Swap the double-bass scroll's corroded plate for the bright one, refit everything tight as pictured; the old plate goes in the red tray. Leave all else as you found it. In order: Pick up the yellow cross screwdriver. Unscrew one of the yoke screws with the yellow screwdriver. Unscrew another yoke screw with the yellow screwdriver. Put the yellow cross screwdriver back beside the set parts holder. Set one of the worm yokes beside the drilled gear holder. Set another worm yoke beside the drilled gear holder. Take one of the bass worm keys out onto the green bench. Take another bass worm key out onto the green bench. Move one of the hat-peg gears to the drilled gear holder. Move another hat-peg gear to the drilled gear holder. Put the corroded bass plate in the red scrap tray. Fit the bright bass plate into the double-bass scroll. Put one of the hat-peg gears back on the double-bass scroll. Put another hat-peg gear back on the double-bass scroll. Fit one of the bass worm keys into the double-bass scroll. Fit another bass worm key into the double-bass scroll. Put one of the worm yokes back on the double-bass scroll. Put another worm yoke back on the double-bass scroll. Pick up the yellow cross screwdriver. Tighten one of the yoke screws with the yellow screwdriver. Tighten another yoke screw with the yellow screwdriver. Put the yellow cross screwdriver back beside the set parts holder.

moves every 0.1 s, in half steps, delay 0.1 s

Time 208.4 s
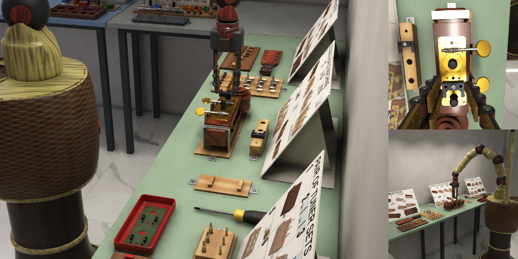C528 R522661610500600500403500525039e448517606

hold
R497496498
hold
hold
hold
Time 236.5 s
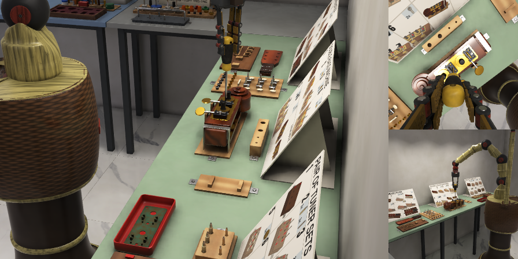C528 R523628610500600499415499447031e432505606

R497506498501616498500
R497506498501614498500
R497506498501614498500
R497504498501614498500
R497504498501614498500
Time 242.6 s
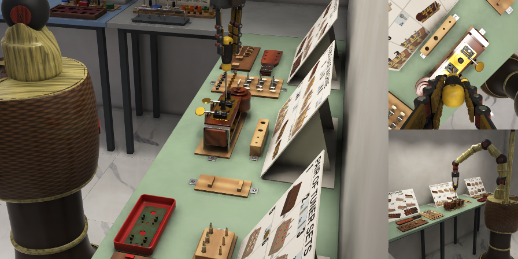C528 R522628610500600498408499460031e432505606

R497504498503618499500
R497504498503618499500
R497504498502620501500
R497504498502620501500
R496504500500618500500
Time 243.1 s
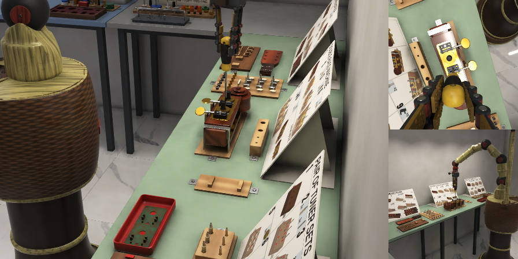C528 R522628609498600499421499562031e433505606

R496504500500610500500
R496504500500572500500
hold
hold
hold
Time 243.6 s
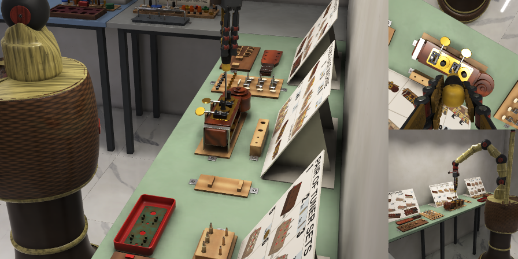C528 R522628610499600500473500596031e433505606

R497494498
R498488496500492500500
R498486496500452500500
R497490498500410500500
R498494499500388500500
R498496499500384500500
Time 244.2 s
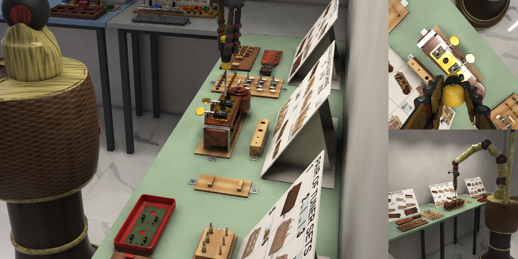C528 R522627609499600500435499576031e432504605

R498496499500384500500
R498496499500384500500
R498496499500382500500
R497496498500382500500
R497496498500382500500
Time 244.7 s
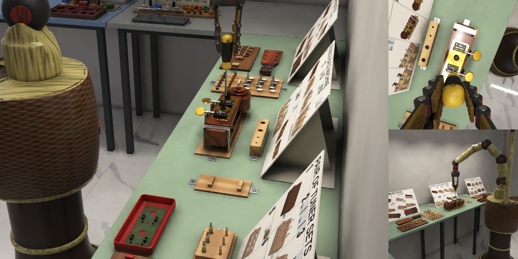C528 R522627609499600499402499479031e432504606

R497498498500384500500
R498498499500384500500
R498496499498384499500
R498496499498382499500
R498496499500382500500
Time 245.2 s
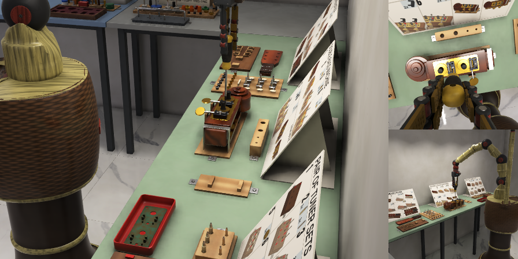C528 R522627609501600499471500404031e431504606

R499496497500382500500
R499496497500384500500
R498498499498384499500
R498496499498382499500
R497496501498382499500
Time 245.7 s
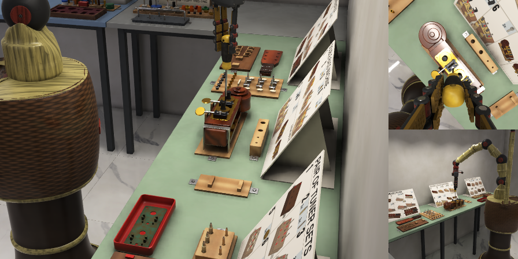C528 R522627609501600500570500429031e431504605

R498496499500384500500
R498498499500384500500
R498496499500390500500
R497496498500430500500
R497496498500474500500
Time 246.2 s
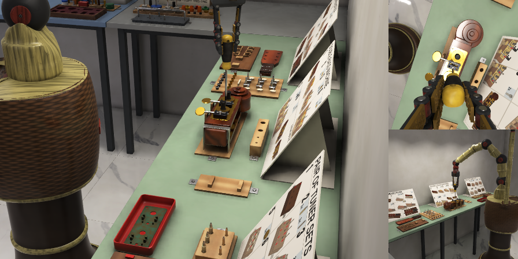C528 R522627609500600501598500522031e431504605

hold
hold
R498500499500498500500
R498504499
R498508499
R498506499500508500500
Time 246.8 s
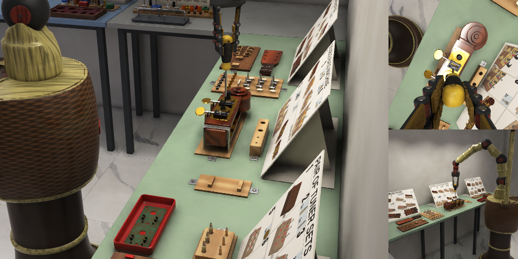C528 R522628609500600501596500527031e432504605

R498502499500548500500
R497504498500592500500
R497504498500614500500
R497504498500618500500
R498504499500620500500
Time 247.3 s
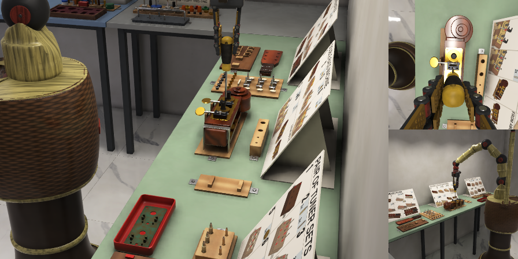C528 R522628610501600501596500473031e432504605

R498504499500620500500
R497504498500618500500
R498504496501618498500
R498504496501618498500
R497504498500618500500
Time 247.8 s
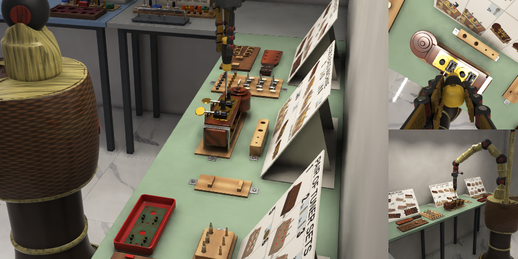C528 R522628610501600500523499403031e432504606

R497504498500620500500
R497504498500620500500
R497504498503618499500
R495504497503618499500
R497504498500618500500
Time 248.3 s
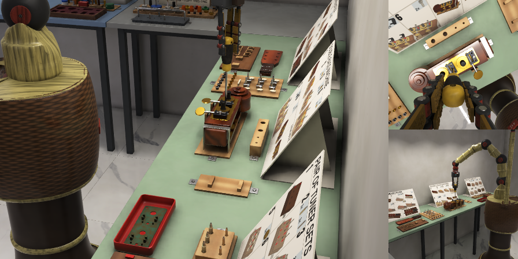C528 R523628610500600499425499433031e432505606

R497504498500618500500
R497504498500620500500
R497504498501620498500
R497504498501618498500
R497504498503618499500
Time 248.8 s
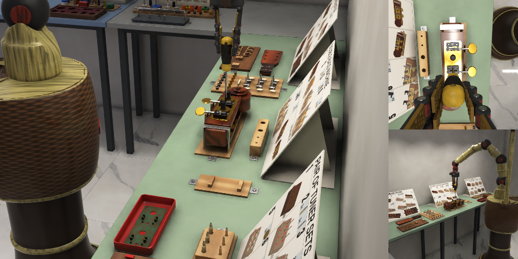C528 R522628610499600499406499534031e433505606

R497504498502618501500
R497504498500612500500
R496504500500572500500
R496504500500528500500
hold
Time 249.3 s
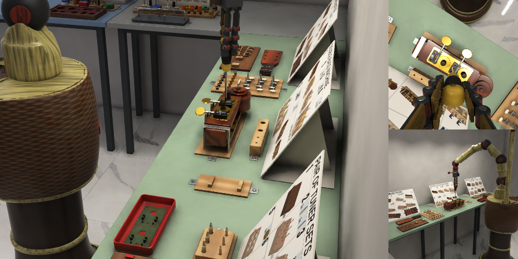C528 R522628609498600500471499596031e433505605

hold
R497496498
R497488498500492500500
R497486498500452500500
R498490499500408500500
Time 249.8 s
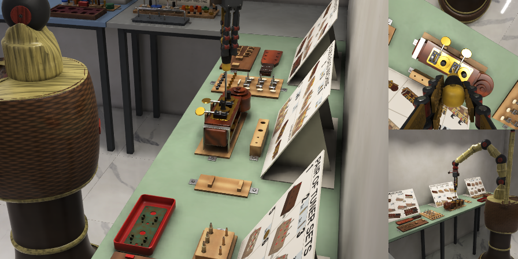C528 R522628609498600500468499595031e433505605

R498496499500388500500
R498496499500384500500
R498496499500384500500
R498496499500384500500
R497496498500384500500
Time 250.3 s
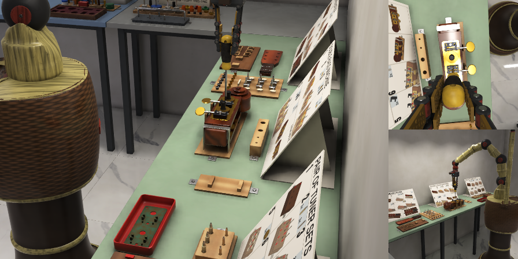C528 R523627609499600499402499522031e432504606

R497496498500382500500
R497496498500382500500
R498496499500384500500
R499496497500384500500
R499496497500382500500
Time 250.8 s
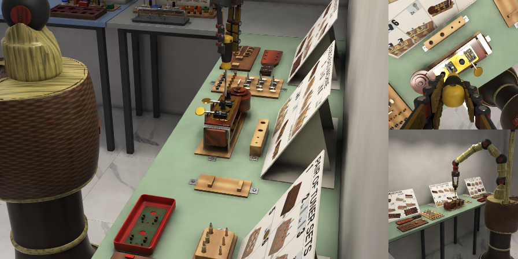C528 R522627610500600499434499425031e431504606

R498496499500382500500
R498496499498384499500
R498498499498384499500
R498498499500382500500
R498498499500382500500
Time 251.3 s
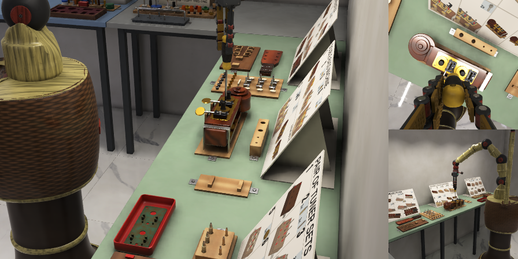C528 R522627609501600500534499406031e431504606

R498496499500384500500
R497496498500384500500
R498496499500382500500
R498496499500382500500
R498496499498390499500
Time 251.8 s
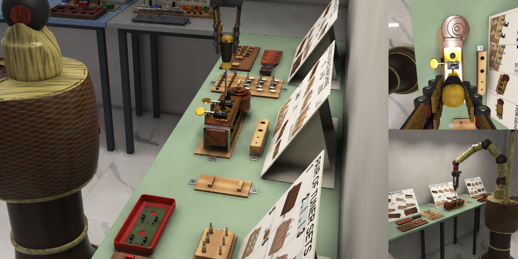C528 R522627609500600501599500485031e431504605

R497496498498430499500
R497496498500474500500
hold
hold
R499500502
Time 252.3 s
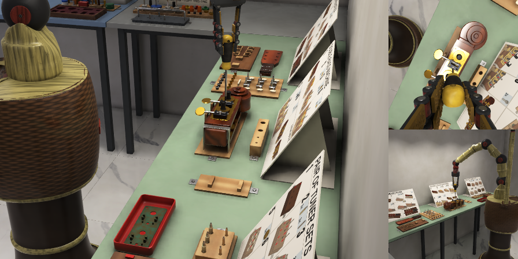C528 R522627609500600501596500526031e432504605

R499502502
R497506501
R498508499501506498500
R497506498501546498500
R497504498500590500500
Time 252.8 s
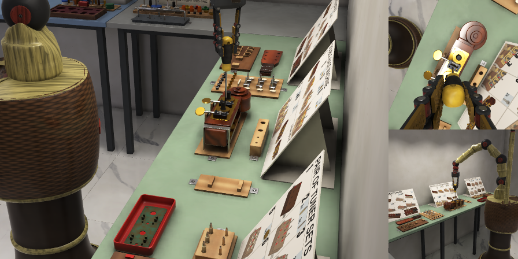C528 R522629610500600501598500521031e432504605

R498504499500614500500
R498504499502618501500
R497504498502618501500
R497504498503618499500
R497504498501620498500
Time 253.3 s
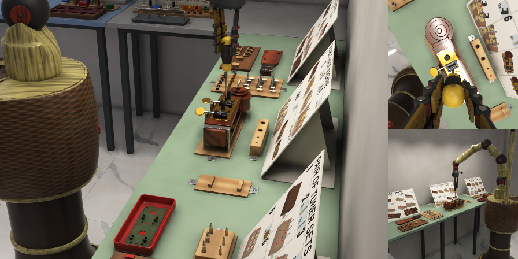C528 R523629610501600500570500428031e432504605

R497504498502620501500
R497504498502618501500
R497504498503618499500
R496504500501618498500
R496504500501618498500
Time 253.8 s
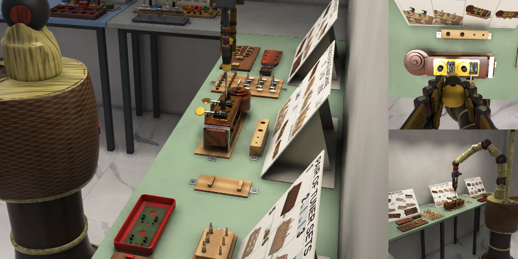C528 R523629610501600499470499405031e432504606

R497504498503618499500
R497504498503620499500
R498504499503620499500
R498504499503618499500
R497504498503618499500
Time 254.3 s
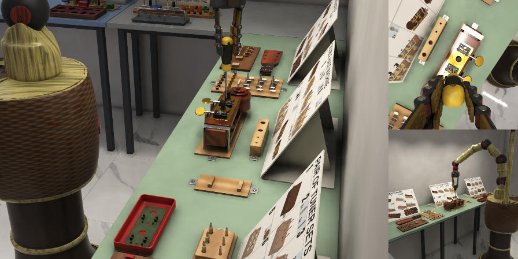C528 R522629610499600498402499481031e433505606

R497504498503618499500
R496504500501620498500
R496504500501620498500
R497504501501618498500
R498504499503610499500
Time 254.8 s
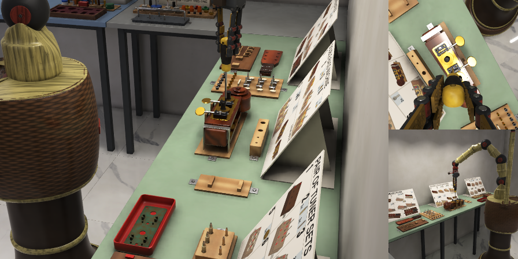C528 R522629610499600499436500577031e433505606

R498504499503572499500
hold
hold
hold
R497496498
R497488498501492498500
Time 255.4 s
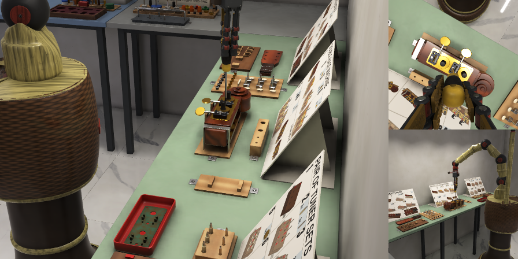C528 R522629610498600500473499596031e433505606

R497486498501452498500
R497490498500410500500
R497496498500388500500
R498496499500384500500
R498496499500384500500
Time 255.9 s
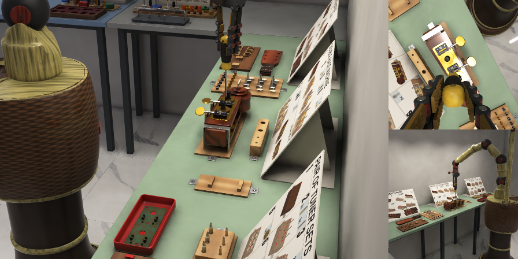C528 R522627609499600500420499560031e432504605

R497496498500384500500
R497496498498382499500
R498496499498382499500
R498496499500384500500
R498496499500384500500
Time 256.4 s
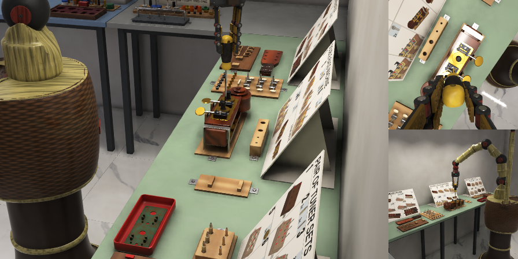C528 R522627610500600499409499459031e432504606

R499496497500382500500
R498496499498382499500
R498498499498384499500
R497498498500384500500
R497496498500382500500
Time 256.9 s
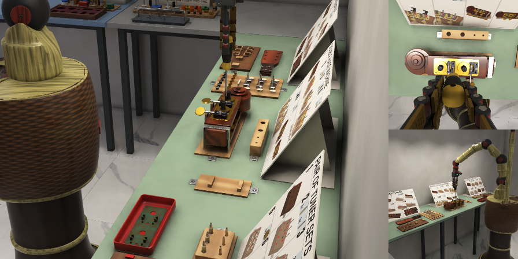C528 R522627610501600500492500400031e431504606

R498496499500382500500
R498496499498382499500
R498498499498384499500
R498496499498384499500
R498496499500382500500
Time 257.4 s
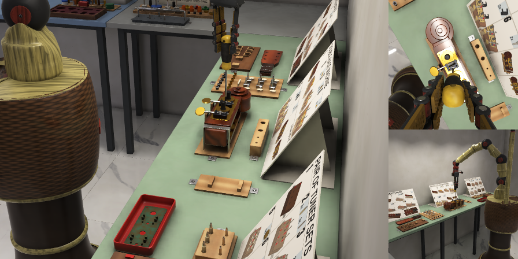C528 R522627609501600501584500445031e431504605

R498496499500382500500
R497498498500390500500
R497496498498430499500
Re503516502
R498496499500496500500
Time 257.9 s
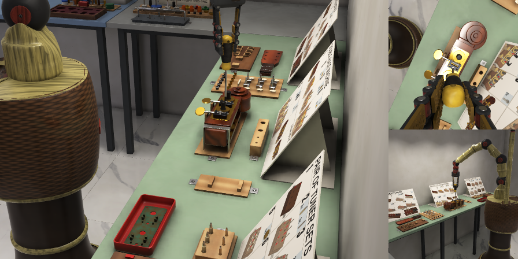C528 R522627609500600501596500527031e431504605

hold
hold
R498500499
R499502502
R497506501
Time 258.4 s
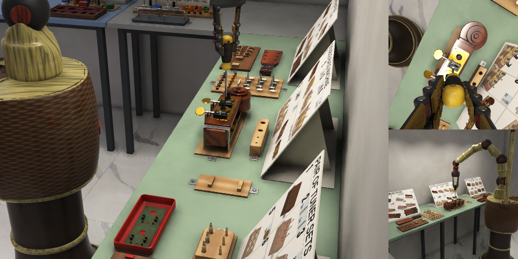C528 R522628609500600501596500527031e431505605

R498508499500508500500
R497506498500546500500
R498504499500590500500
R498504499500614500500
R498504499502618501500
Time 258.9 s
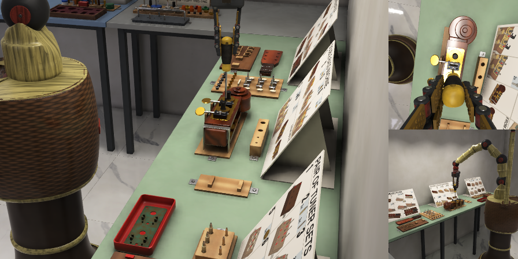C528 R522629610500600501599500484031e432505605

R497504498503618499500
R497504498503618499500
R497504498501620498500
R497504498502620501500
R497504498502618501500
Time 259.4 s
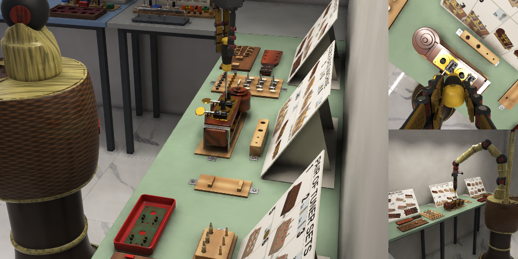C528 R523629610501600500533499406031e432505606

R497504498502618501500
R496504500500618500500
R496504500501618498500
R497504498503620499500
R497504498503620499500
